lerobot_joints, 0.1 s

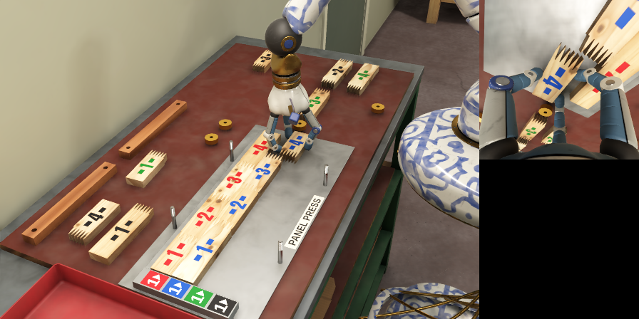R joints 11 39 30 112 -30 42 39, 458 91 37, -7 -4 -100, 100 0 -7, 54, tips 0 -37 146, 28 18 146, -29 18 146. Torso joints 561. Base. Camera 90 1055 722, 38 -72 -58, -90 -44 -3
{"j1.pos": 10.7, "j2.pos": 38.5, "j3.pos": 30.5, "j4.pos": 112.2, "j5.pos": -30.1, "j6.pos": 42.4, "j7.pos": 39.0, "grip.pos": 38, "thumb_x.pos": 0.0, "thumb_y.pos": -37.5, "thumb_z.pos": 146.2, "index_x.pos": 28.2, "index_y.pos": 18.0, "index_z.pos": 146.1, "middle_x.pos": -28.6, "middle_y.pos": 17.7, "middle_z.pos": 146.0, "t1.pos": 561.3, "forward.pos": 0.0, "left.pos": 0.0, "turn_left.pos": 0.0}

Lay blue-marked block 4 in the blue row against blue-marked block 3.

{"j1.pos": 9.5, "j2.pos": 34.6, "j3.pos": 28.4, "j4.pos": 118.1, "j5.pos": -33.3, "j6.pos": 33.8, "j7.pos": 42.9, "grip.pos": 40, "thumb_x.pos": 0.0, "thumb_y.pos": -38.5, "thumb_z.pos": 146.2, "index_x.pos": 30.2, "index_y.pos": 19.0, "index_z.pos": 146.1, "middle_x.pos": -30.6, "middle_y.pos": 18.8, "middle_z.pos": 146.0, "t1.pos": 561.3, "forward.pos": 0.1, "left.pos": 0.0, "turn_left.pos": 0.0}
